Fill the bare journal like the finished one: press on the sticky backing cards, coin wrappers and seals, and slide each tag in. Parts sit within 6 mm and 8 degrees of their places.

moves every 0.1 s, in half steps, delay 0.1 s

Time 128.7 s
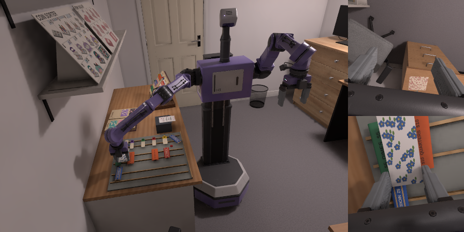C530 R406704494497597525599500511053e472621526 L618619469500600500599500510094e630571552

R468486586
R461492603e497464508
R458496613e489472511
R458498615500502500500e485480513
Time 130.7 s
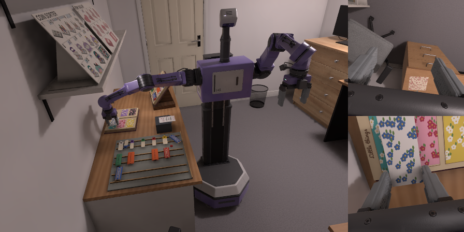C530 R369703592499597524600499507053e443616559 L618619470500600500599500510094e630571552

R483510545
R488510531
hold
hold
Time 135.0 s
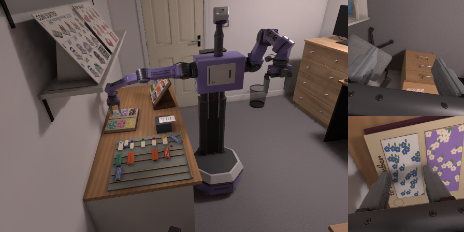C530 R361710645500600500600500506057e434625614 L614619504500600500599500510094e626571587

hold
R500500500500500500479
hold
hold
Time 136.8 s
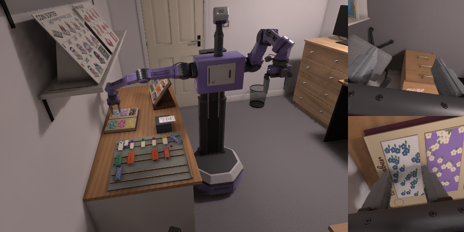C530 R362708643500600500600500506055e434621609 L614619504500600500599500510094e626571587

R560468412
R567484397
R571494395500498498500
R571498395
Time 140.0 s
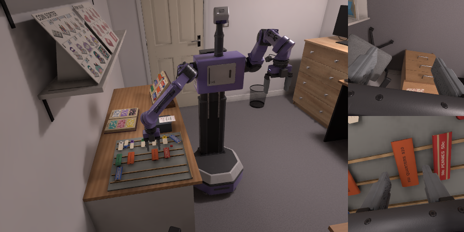C530 R450703510500600500599500511055e507605553 L614619504500600500599500510094e626571587

hold
R500520502500500500495e502516496
R500538502500498500500e500526494
R500548502e495532492
R500542500e494526494
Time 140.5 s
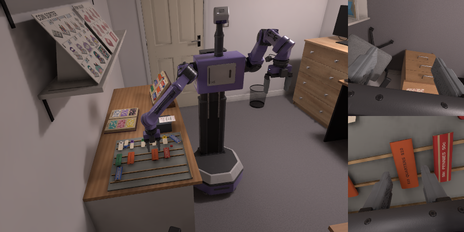C530 R451708510500600500599500512050e507609552 L614619504500600500599500510094e626571587

R500532500e496520496
R500522502
R500512502
R500506500
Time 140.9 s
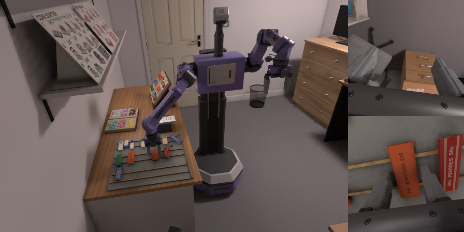C530 R451713510500600500599500512050e506612552 L614619504500600500599500510094e626571587

hold
hold
hold
R500500502498500500486
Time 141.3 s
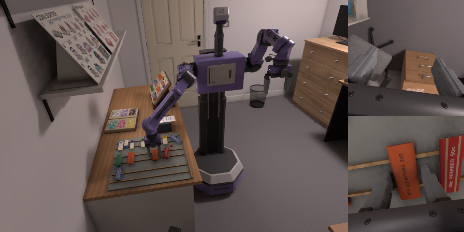C530 R451714510500600500599500512050e506612551 L614619504500600500599500510094e626571587

hold
hold
hold
hold
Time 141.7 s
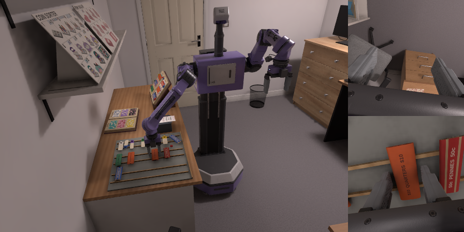C530 R451714510500600499599500512050e506611552 L614619504500600500599500510094e626571587

hold
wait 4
R500486500
R498470502502500500500
R487452513
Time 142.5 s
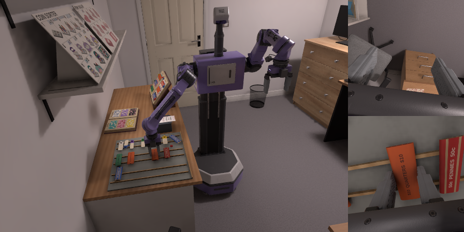C530 R450713510500600499599500512038e506610552 L614619504500600500599500510094e626571587

R472446530
R450452556500502500500e485460511
R431464575e473468510
R418480588e459478509
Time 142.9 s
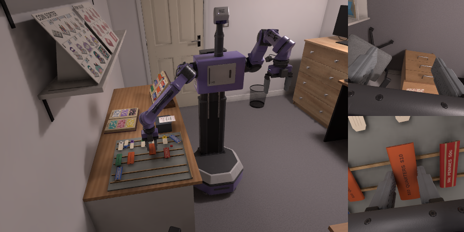C530 R444704517500600500599500512038e504603554 L615619504500600500599500510094e626571587

R414492590500502500500e448486508
R414500592e442494508
R414500592e439496510
R414500592500502500500e435498515
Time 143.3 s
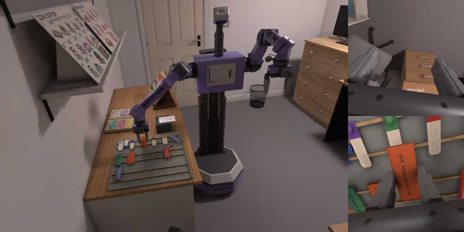C530 R429702533500600500599500511038e494601555 L614619504500600500599500510094e626571587

R414498592e431500517
R414498592e429504519
R414500592
R414500592500502502500
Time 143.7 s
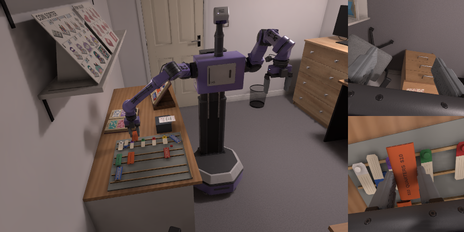C530 R413702550501600500600499510038e481601559 L614619504500600500599500510094e626571587

R414500592
R414500592e426516535
R414500592500502500500e427522539
R414500592e427526543
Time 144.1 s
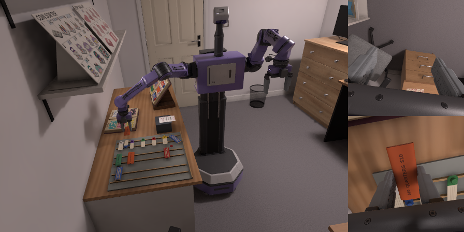C530 R397702567500600500600500509038e467604566 L614619504500600500599500510094e626571587

R414500592
R414500592500502502500
R414502592
R420504586
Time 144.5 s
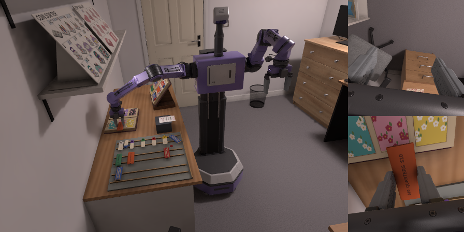C530 R381702584500600499600500508038e453608576 L614619504500600500599500510094e626571587

R427508579500502500500
R438510564
R450512554
R466514536
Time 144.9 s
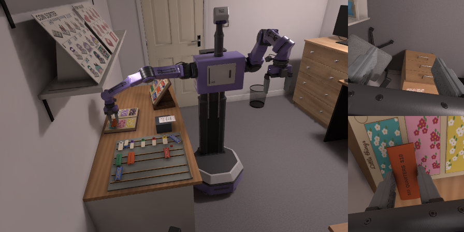C530 R368704598501600500600499507038e443615588 L614619504500600500599500510094e626571587

R480514523500502502500
R489510511
hold
hold
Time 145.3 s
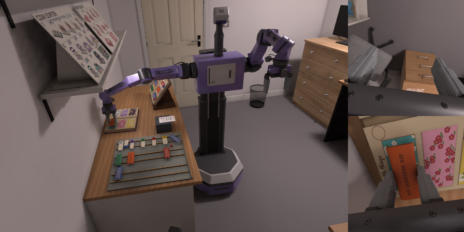C530 R364706602500600500600500506038e440618592 L614619504500600500599500510094e626571587

hold
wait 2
R502498498
hold
hold
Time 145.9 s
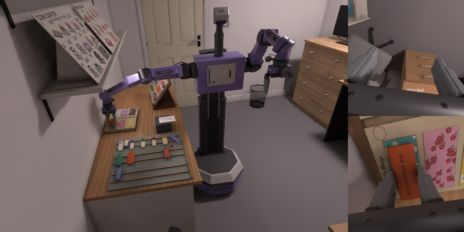C530 R364706602500600500600500506038e441617592 L614619504500600500599500510094e626571587

hold
R500508500500498500500e498512498
R498516500
R498522502
R500522502
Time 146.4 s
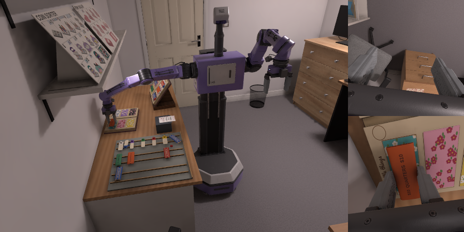C530 R364708602500600500600500507038e440620592 L614619504500600500599500510094e626571587

R500516500
R500512500
R500508500
R500508500
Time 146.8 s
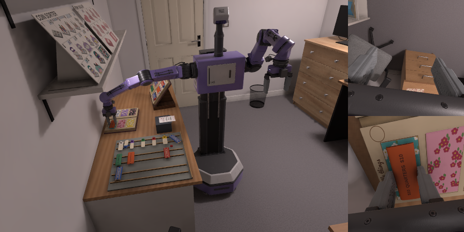C530 R364711602500600500600500507038e440621593 L614619504500600500599500510094e626571587

hold
R500504500
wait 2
R498502500
hold
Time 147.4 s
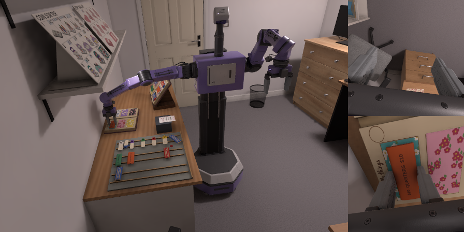C530 R364711602500600500600500507038e440621593 L615619504500600500599500510094e626571587

hold
hold
R500502500500500500507
hold
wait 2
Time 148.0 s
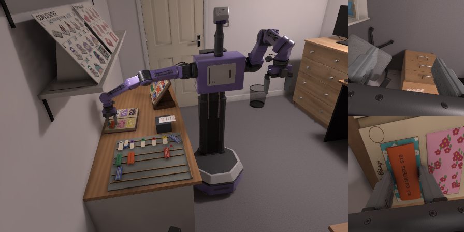C530 R364712602500600500600500507045e440621593 L614619504500600500599500510094e626571587

R500492500
R502482498
R507470491500498500504
R521460479502496500500
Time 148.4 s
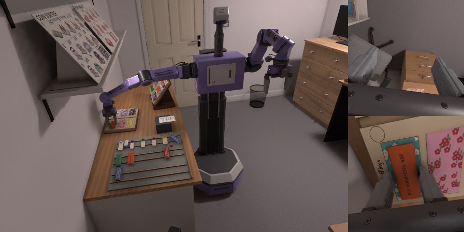C530 R364710601500600500600500507045e440620592 L614619504500600500599500510094e626571587

R539458457502494500500
R560464436500490500500
R577476422500488500500
R586488418500486500500e569458425
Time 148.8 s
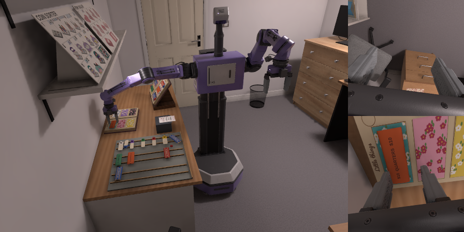C530 R372703593500600500599500512049e448611581 L614619504500600500599500510094e626571587

R590496418500486500500e573466429
R593500421500486498500
R597500423500486498500
R599500429500486498500
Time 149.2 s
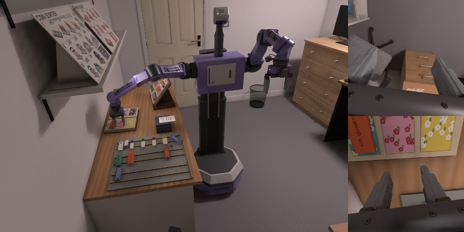C530 R388702578500600500598501520049e462604569 L614619504500600500599500510094e626571587

R601500431500486500500e583470456
R604500437502486500500e585474460
R606500440502488498500e588476466
R608500442500488498500e586474474
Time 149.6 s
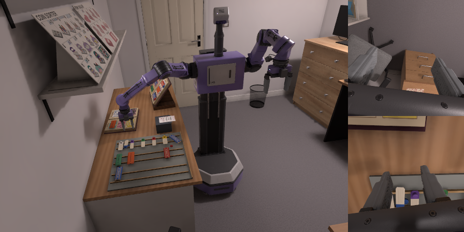C530 R407702566499600500596501529049e478598561 L614619504500600500599500510094e626571587

R611500448500486498500e587472482
R613500452500486500500e589472488
R615500458500486498500e592476492
R616500462500486498500
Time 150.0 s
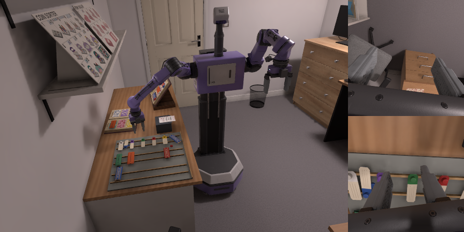C530 R427702556499600500593501537049e495594558 L614619504500600500599500510094e626571587

R616500466500486498500
R618500470500486498500e591474512
R618500474500486500500e593480516
R621500478500486500500e592482522
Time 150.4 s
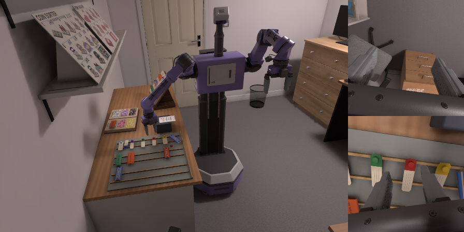C530 R449702550500600500589500545049e512589560 L614619504500600500599500510094e626571587

R619500484500488498500e572472529
R611502488500488498500e549462537
R598502493500488498500e527458536
R582504494500490498500e514464531
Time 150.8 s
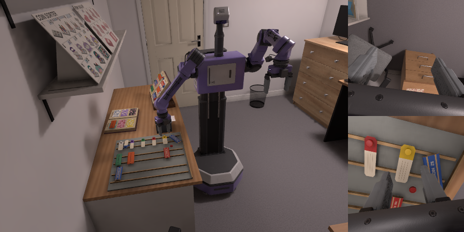C530 R470702547499600500586501552049e523583566 L615619504500600500599500510094e626571587

R566504497500492498500e506472524
R548506497e501482516
R530504500e499488508
R514502499500498500500e496494504
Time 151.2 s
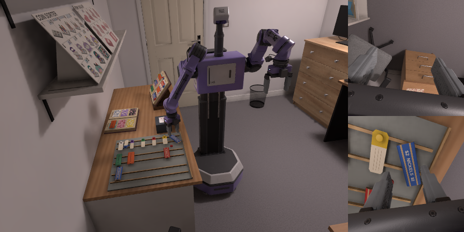C530 R481703546500600500583500556049e524580569 L614619504500600500599500510094e626571587

hold
hold
R500500500 L500500500
hold
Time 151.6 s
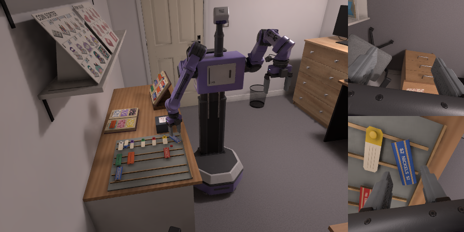C530 R483703546500600500583500556049e524579570 L614619504500600500599500510094e626571587

R500508500500500500495
R496526500500498500500
R496540502500496500500
R496546502
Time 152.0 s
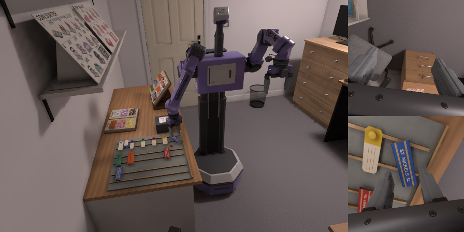C530 R482707546500600500582500557044e521581567 L614619504500600500599500510094e626571587

R498540502
R500528500500500500500
R502518500
R502510500
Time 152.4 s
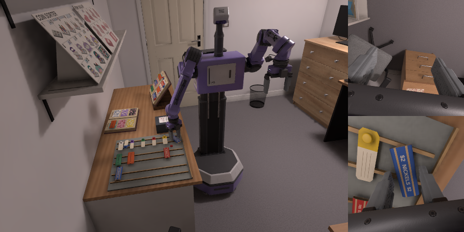C530 R482713546500600500582500558044e517584564 L614619504500600500599500510094e626571587

hold
hold
R498500500500500500486
hold
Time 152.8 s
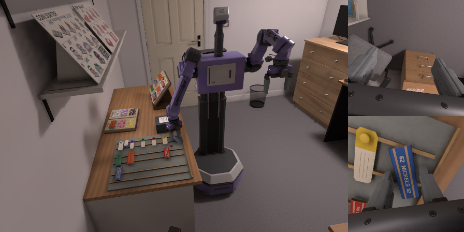C530 R482714546500600500582500558044e517585564 L614619504500600500599500510094e626571587

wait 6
R500500502
Re504502500
hold
hold
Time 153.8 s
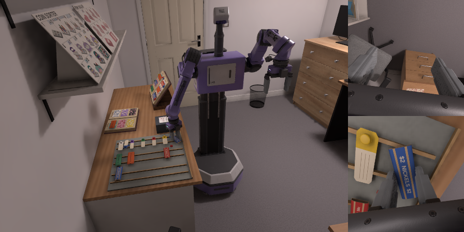C530 R482714547500600500582500558032e517585564 L614619504500600500599500510094e626571587

hold
R500486500
R498468500500502500500
R490444499500508500500
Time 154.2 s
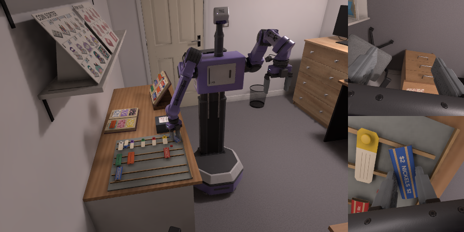C530 R482712546500600500582500558032e519583565 L614619504500600500599500510094e626571587

R478430500500516500500e526468530
R450422495500536500500e516474525
R421424495500556500500e497482514
R398438497500570500500e474494498
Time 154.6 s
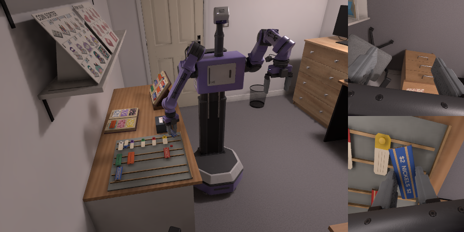C530 R474698546500600500592500540032e521578570 L615619504500600500599500510094e626571587

R388456504500576500500e457506485
R387476514500580500500e442514478
R387488522500580500500e434520477
R390496534500580500500e430522477
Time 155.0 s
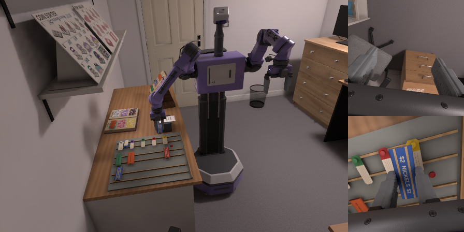C530 R453692548501600500600499492032e511580566 L614619504500600500599500510094e626571587

R393500542500580500500
R399500551500580502500
R404500561500580502500
R411500570502580502500e434520497
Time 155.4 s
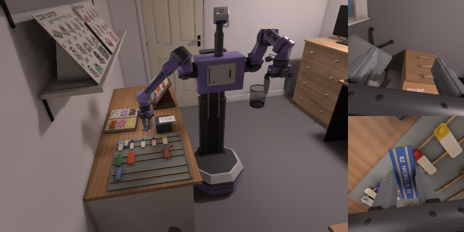C530 R434692556500600500583499444032e498583564 L614619504500600500599500510094e626571587

R415500578500580500500e434520501
R421500582500580502500
R428500589500580502500
R434500593500580502500
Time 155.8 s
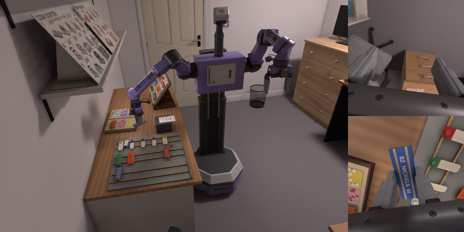C530 R419692571500600500544500410032e486586565 L614619504500600500599500510094e626571587

R441500596500580500500e437514516
R447500600500580500500e439516518
R451500604502580500500e441518520
R455500605500580500500e440516526
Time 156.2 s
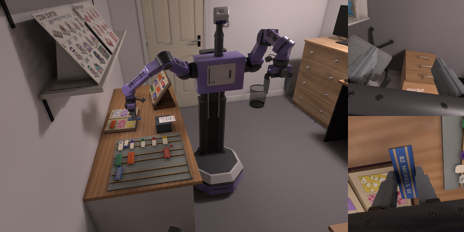C530 R409692590501600500494500400032e474589569 L614619504500600500599500510094e626571587

R459500607500580502500
R463500609500580502500
R466500611502580500500
R470502610502580500500
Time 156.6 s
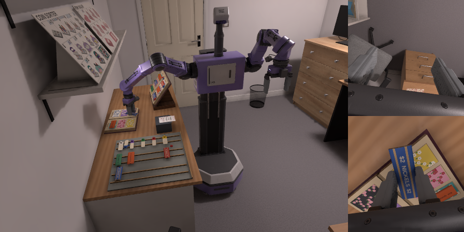C530 R402692610500600500446500416032e463591575 L614619504500600500599500510094e626571587

R472508610500580500500e443526540
R476514612500580502500
R478520612502578502500
R481530606502574500500
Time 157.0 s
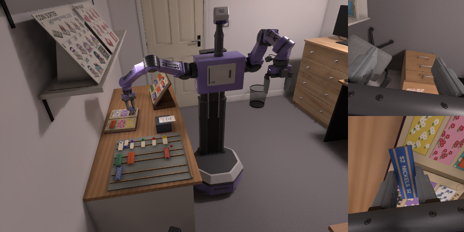C530 R397695630500600500412500453032e452596584 L614619504500600500599500510094e626571587

R485536595500568500500
R489544577500554500500
R492544559500540502500
R496540534502524502500
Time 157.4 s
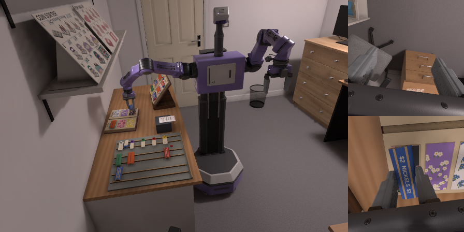C530 R395702645501600500401501488032e443603593 L614619504500600500599500510094e626571587

R497530518502514502500
R500518506
hold
hold
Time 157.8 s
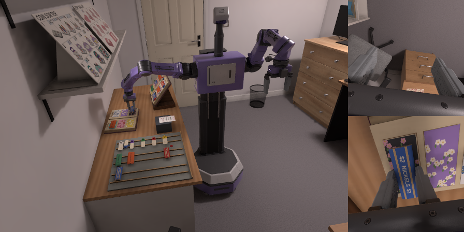C530 R394706648500600500400500495032e441605595 L614619504500600500599500510094e626571587

hold
hold
R500508496
R500516496
R500522496
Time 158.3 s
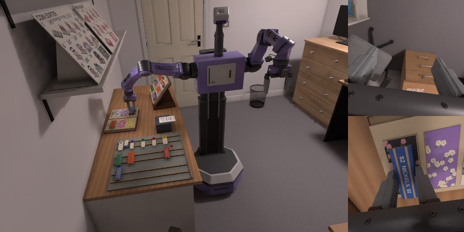C530 R394708647500600500400500494032e441606595 L614619504500600500599500510094e626571587

R498522500
R500518500
R500512500
R500508500
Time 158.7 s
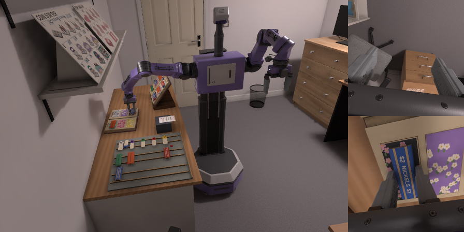C530 R394711647500600500400500494032e440607596 L614619504500600500599500510094e626571587

R500506500
R500506500
hold
hold
R498502500
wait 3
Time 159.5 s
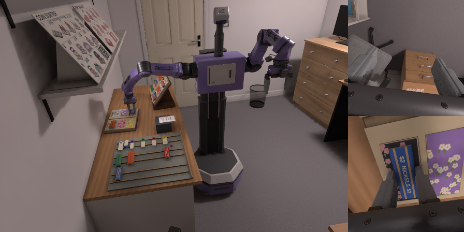C530 R394711647500600500400500494032e440607597 L615619504500600500599500510094e626571587

R500500500
hold
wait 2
R500500500500500500506
hold
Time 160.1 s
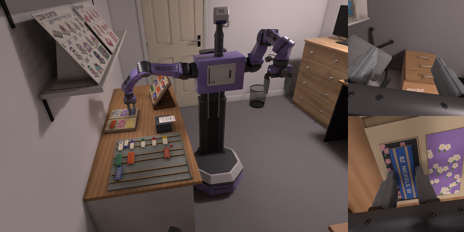C530 R394711647500600500400500494034e440607597 L614619504500600500599500510094e626571587

hold
R500492500
R500480500500500500510
R503466486
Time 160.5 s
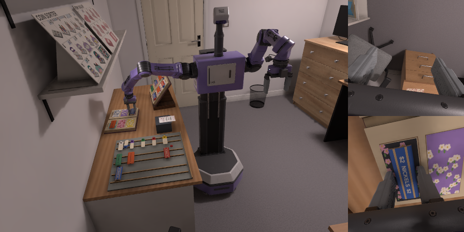C530 R394711647500600500400500494048e441607596 L614619504500600500599500510094e626571587

R507458461498498500500
R513460427
R519468398
R526482380
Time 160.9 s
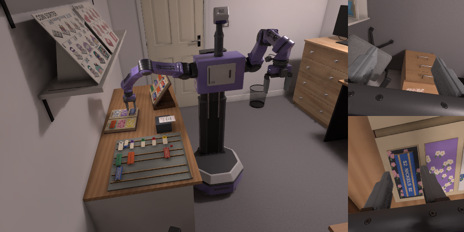C530 R395704638500600499400500493048e447600589 L614619504500600500599500510094e626571587

R529492372500498500500e560472434
R533498371
R535500373
R539500375500498498500
